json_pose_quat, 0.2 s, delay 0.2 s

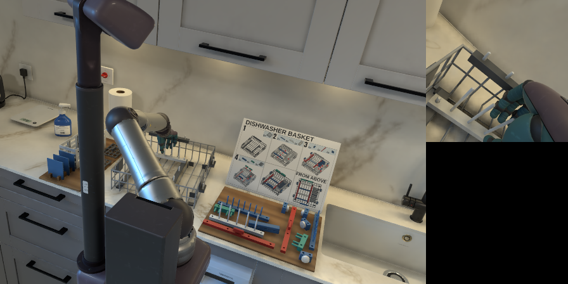R 698 324 68, 10 0 -99, 98 16 10, 25, tips 15 27 124, 20 67 126, 5 67 125, -13 67 121, -28 69 109. Base. Camera -632 -269 900, 85 23 -47, 33 -94 13
{"arm": {"position": [0.698, 0.324, 0.068], "rotation": [0.040, 0.647, 0.761, 0.033], "gripper": 0.025, "thumb": [0.015, 0.027, 0.124], "index": [0.020, 0.067, 0.126], "middle": [0.005, 0.067, 0.125], "ring": [-0.013, 0.067, 0.121], "little": [-0.028, 0.069, 0.109]}, "base": [0.000, 0.000, 0.000]}

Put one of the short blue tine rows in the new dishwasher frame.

{"arm": {"position": [0.686, 0.262, 0.146], "rotation": [0.037, 0.701, 0.711, 0.033], "index": [0.021, 0.067, 0.126]}}
